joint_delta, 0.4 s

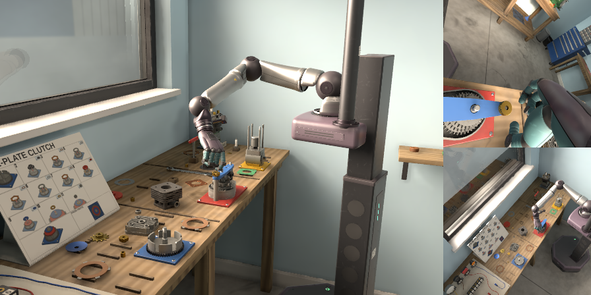R joints -2 82 70 88 135 -59 86, 332 393 128, 10 14 -99, -95 30 -5, 22, tips 16 22 106, 17 73 107, 6 44 74, -10 40 66, -21 39 60. Torso joints 814. Base. Camera -559 1616 618, 55 -79 -26, -82 -57 1

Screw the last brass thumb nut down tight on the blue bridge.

R409473514461382390213501t500500500i500499500m500500500r500500500l500500500 B500500500
